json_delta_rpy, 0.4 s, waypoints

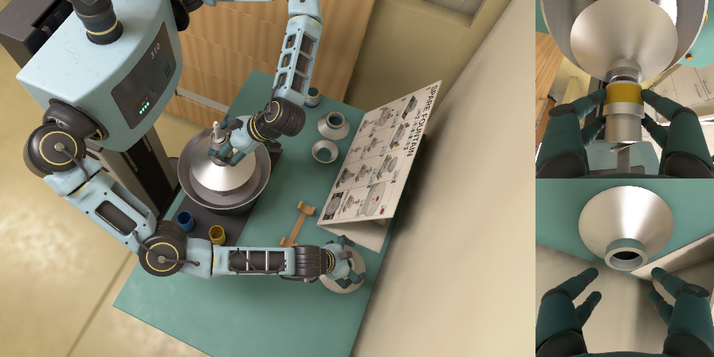R 680 -81 73, 49 41 -77, -65 76 0, 69, tips 19 -42 131, 19 43 131, -19 42 131, -19 -42 131. L 277 -2 264, -64 -17 -75, 25 -97 0, 41, tips 19 27 130, 19 -30 131, -19 -29 131, -19 27 131. Base. Camera 570 -400 1143, -16 38 -91, 91 42 1

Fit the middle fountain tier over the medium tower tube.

{"right": {"position": {"x": -1.5, "y": 0.8, "z": -11.0}, "thumb": {"thumb_x": 0.0, "thumb_y": 0.2, "thumb_z": 0.0}, "index": {"index_x": 0.0, "index_y": -0.3, "index_z": 0.0}, "middle": {"middle_x": 0.0, "middle_y": -0.3, "middle_z": 0.3}, "ring": {"ring_x": 0.0, "ring_y": -0.1, "ring_z": 0.0}}, "left": {"position": {"x": 0.0, "y": 0.1, "z": -4.2}, "rotation": {"roll": 0.4, "pitch": -0.3, "yaw": 0.0}, "grip": 0.23, "thumb": {"thumb_x": -0.3, "thumb_y": -20.5, "thumb_z": -6.7}, "index": {"index_x": 1.0, "index_y": 34.0, "index_z": -13.0}, "middle": {"middle_x": 1.0, "middle_y": 32.9, "middle_z": -12.0}, "ring": {"ring_x": 1.0, "ring_y": -31.0, "ring_z": -12.0}}, "base": {"forward": -0.1, "left": -0.1, "turn_left": 0.0}}
